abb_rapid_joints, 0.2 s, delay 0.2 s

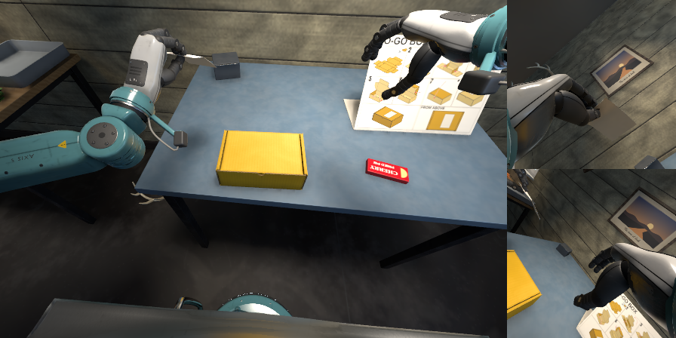R joints 98 68 -71 128 61 -55 45, 520 -199 1133, 40 19 -90, 82 37 44, 65, tips 15 7 124, 21 87 125, 4 87 126. L joints 69 60 -76 131 -40 -61 101, 563 184 1132, 94 -17 -30, -30 6 -95, 0, tips 15 -42 123, 21 -52 124, 4 -53 125. Torso joints 279. Base. Head 4 54. Camera 149 5 1324, 59 4 -81, 7 -100 0
T_ROB_R: MoveAbsJ [98.0,67.8,-71.0,127.8,60.8,-54.7,45.3], vmax, fine, tool0;
T_ROB_R: g_MoveTo 65.1;
T_ROB_R: Set_thumb [14.7,6.7,124.4];
T_ROB_R: Set_index [21.1,86.8,125.4];
T_ROB_R: Set_middle [3.6,86.9,125.7];
T_ROB_L: MoveAbsJ [69.2,60.0,-75.8,131.0,-40.3,-60.5,100.5], vmax, fine, tool0;
T_ROB_L: g_MoveTo 0.0;
T_ROB_L: Set_thumb [15.1,-41.7,123.2];
T_ROB_L: Set_index [21.1,-52.4,124.3];
T_ROB_L: Set_middle [4.3,-53.2,124.7];
Set_torso [278.7];
Set_base [0.0,0.0,0.0];
Set_head [4.0,54.0];

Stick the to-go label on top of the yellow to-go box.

T_ROB_R: MoveAbsJ [98.1,67.8,-70.9,127.8,60.8,-54.7,45.3], vmax, fine, tool0;
T_ROB_R: g_MoveTo 65.0;
T_ROB_R: Set_index [21.1,87.0,125.3];
T_ROB_R: Set_middle [3.7,87.1,125.7];
T_ROB_L: MoveAbsJ [69.2,60.1,-75.8,131.1,-40.3,-60.6,100.5], vmax, fine, tool0;
T_ROB_L: Set_thumb [15.2,-50.7,119.7];
T_ROB_L: Set_index [20.6,-46.5,121.8];
T_ROB_L: Set_middle [4.9,-50.0,122.9];
Set_base [-0.4,0.1,0.1];
Set_head [4.1,54.0];
